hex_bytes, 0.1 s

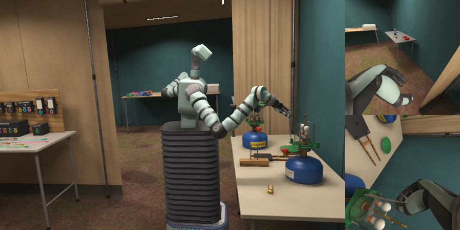R 600 307 1394, 55 67 -50, 65 2 76, 1, tips 13 33 104, 18 49 104, 4 46 102. L 237 251 2480, 60 74 -31, -26 -19 -95, 30, tips 13 -18 104, 18 -61 105, 3 -60 105. Base. Camera 638, -1 18 98, 100 7 0

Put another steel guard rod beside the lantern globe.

803815812800800800FE58008008008008008008008008008008008008008008009FF800800800800800800800800800800800800
